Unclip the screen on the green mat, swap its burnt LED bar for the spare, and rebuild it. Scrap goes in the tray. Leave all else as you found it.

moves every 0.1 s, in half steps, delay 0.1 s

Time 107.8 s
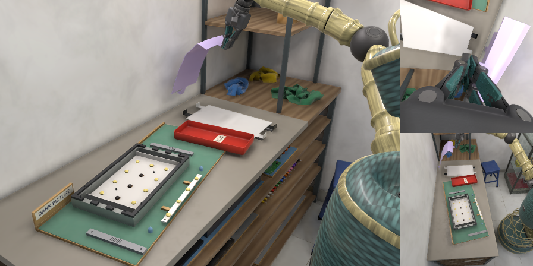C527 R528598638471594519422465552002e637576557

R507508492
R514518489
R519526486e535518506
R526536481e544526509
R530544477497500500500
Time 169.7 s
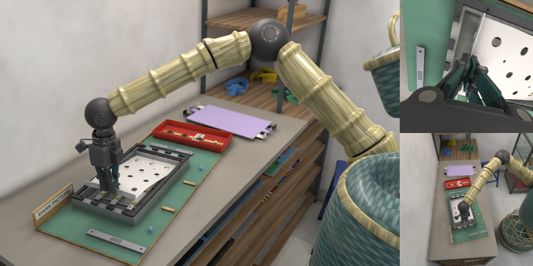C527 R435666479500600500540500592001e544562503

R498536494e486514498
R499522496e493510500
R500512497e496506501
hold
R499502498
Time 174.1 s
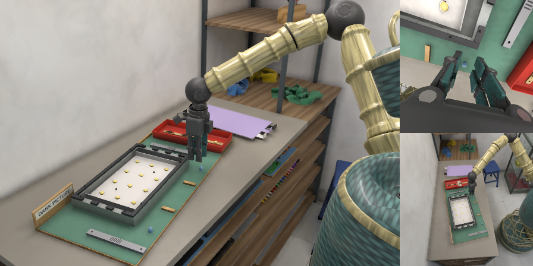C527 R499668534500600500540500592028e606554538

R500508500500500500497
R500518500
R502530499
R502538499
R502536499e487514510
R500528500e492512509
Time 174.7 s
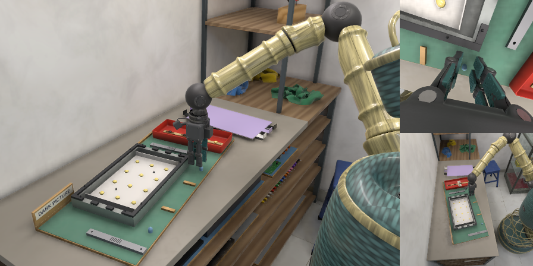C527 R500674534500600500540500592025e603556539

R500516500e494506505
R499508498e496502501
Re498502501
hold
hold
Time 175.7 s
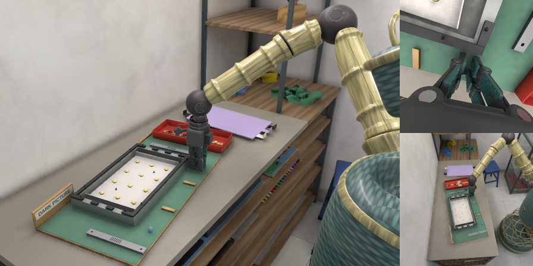C527 R500679534500600500540500592012e602558540

R499492498
R500488500
R500486500
R500486500
hold
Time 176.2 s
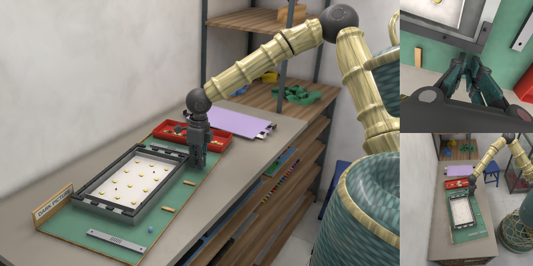C527 R500677534500600500540500592012e603557540

R499496498
hold
hold
R500488500
R497472500
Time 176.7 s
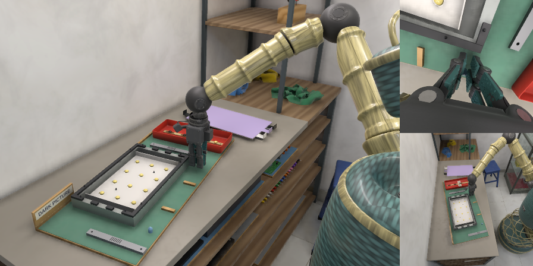C527 R500675534500600500540500592012e603557540

R486454495
R473444490e495488486
R446454485e466494485
R420470480e436502481
R404486475e416508475
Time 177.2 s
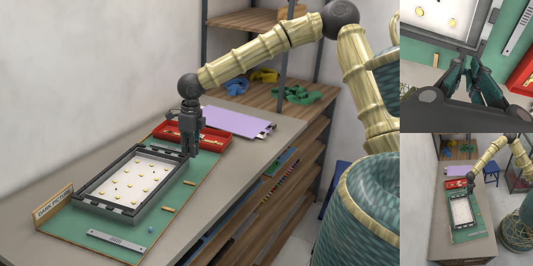C527 R491663532500600500540500592012e601554536

R397490473e411512475
R400490473e412516473
R406494476e420518473
R426508481e434520479
R448520487e452520489
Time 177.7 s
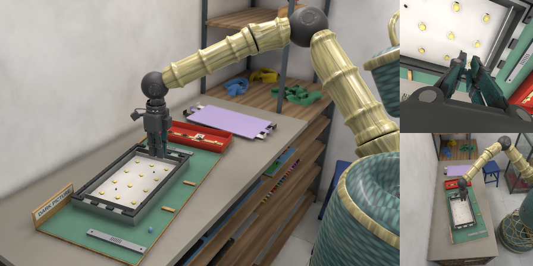C527 R464661525501600500540500592012e577558529

R475528494e473516498
R492526499e488512501
R500516500e497506502
Re500500500
hold
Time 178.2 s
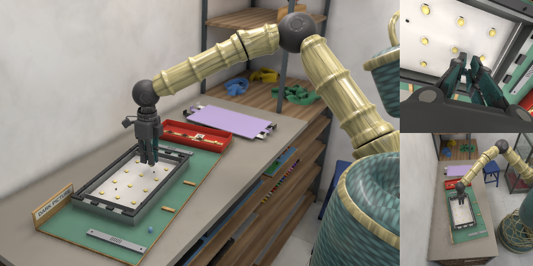C527 R459667524500600500540500592012e570562528

hold
R501510502
R501522502
R503530500
R503530500
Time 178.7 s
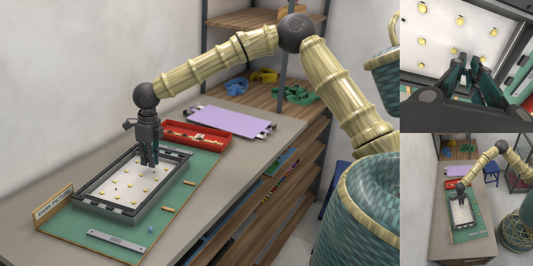C527 R459670524500600500540500592012e569562528

R500524500
R500518500e495510506
R500516500e498510507
R500516500e495508504
R500518500e496506501
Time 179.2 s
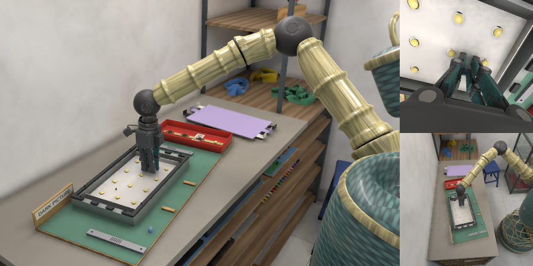C527 R459675524500600500540500592012e567565529

R500520500e496506501
Re497506502
hold
R501518502
R501512502
R500508500
R500504500
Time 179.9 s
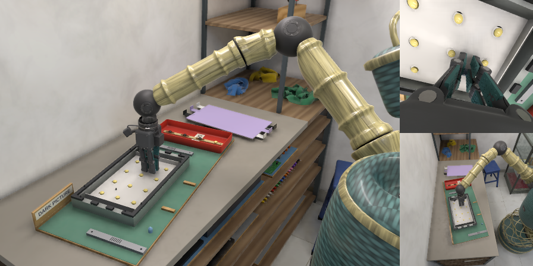C527 R459675524500600499540501592012e567565529

hold
hold
R500500500
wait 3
R500500500500500500514
hold
hold
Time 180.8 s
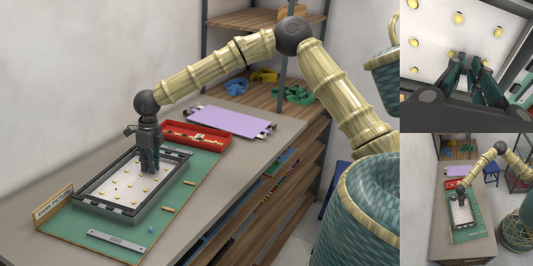C527 R459675524500600499540500592025e567565529

hold
R500496500
R500488500
R502472499
R502450496
R500442487
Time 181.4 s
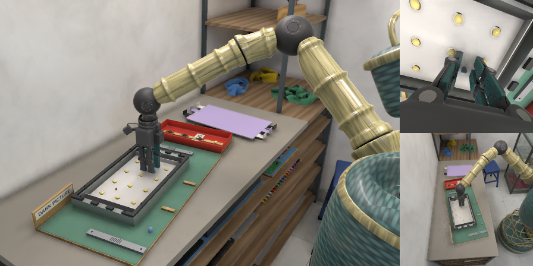C527 R459673524500600500540500592026e568563529

R501456469e509478486
R503474445502500499503e503478480
R504490419
R505496401500500500500
R506498395
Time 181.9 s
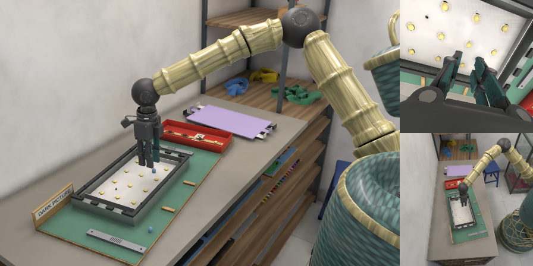C527 R460663512500600500540500592029e570556523

R508500394e486476458
R508500394e484480459
R508500394e482480456
R506498392e481478452
R508498394e480480450
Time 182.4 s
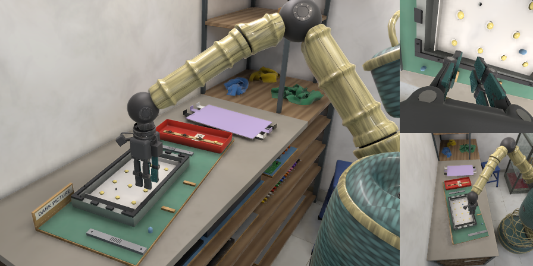C527 R462663484500600501540499592029e566549510

R506500398e480482450
R506504408e481486454
R506512425
R504520449
R501524474
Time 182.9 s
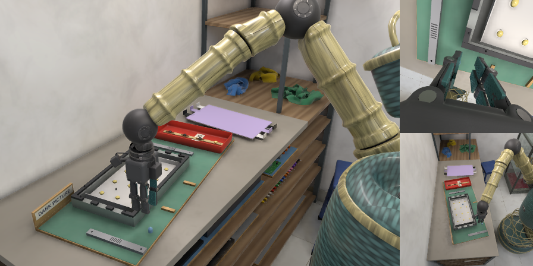C527 R464664458500600501540499592029e560544497

R501522492
R500512500
R500502500
hold
R500500500
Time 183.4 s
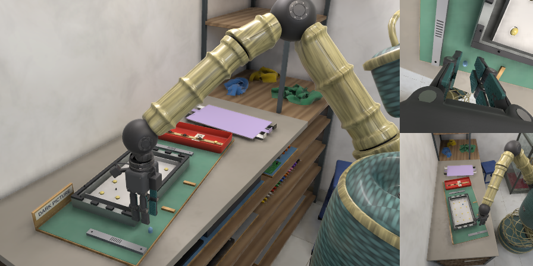C527 R465668454500600500540500592029e558545494

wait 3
R501500502
hold
R500500500
hold
R500500500500500500496
R500508500
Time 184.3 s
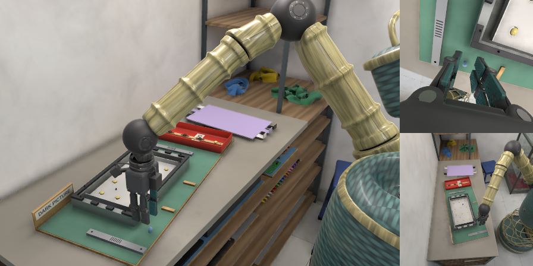C527 R465668454500600500540500592029e558545495

R500516500
R500528500
R501536502e484516505
R501536502
R500528500
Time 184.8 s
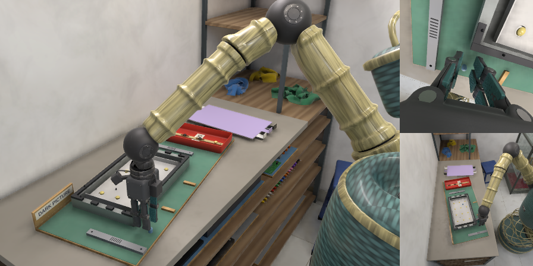C527 R465675455500600500540500592025e555547495

R500518497
R500510500
hold
R500502500
R499500498500500500475
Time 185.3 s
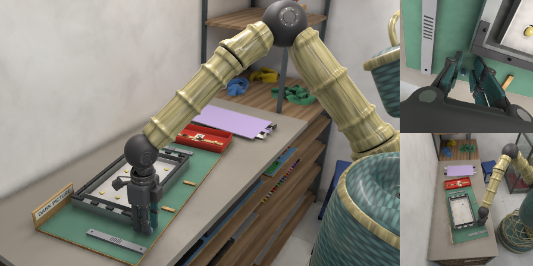C527 R465679455500600500540500592025e553549495

hold
hold
hold
hold
R502494499
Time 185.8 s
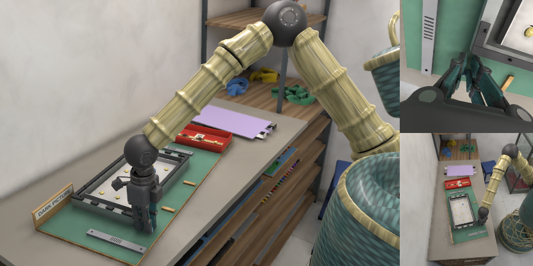C527 R465679455500600500540500592012e553549495

R502488499
R500486500
R500488500
R500492500
hold
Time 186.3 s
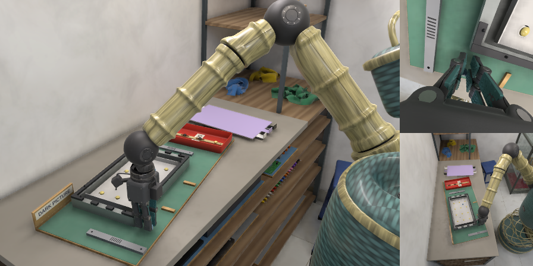C527 R465676455500600500540500592012e554548495

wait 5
R500500497
hold
hold
hold
R500486500
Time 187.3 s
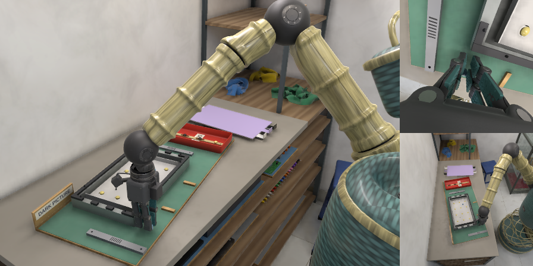C527 R465676454500600500540500592012e554548494

R500472503
R493454510
R482444523e520494517
R465452547e509510528
R451472567e494522532
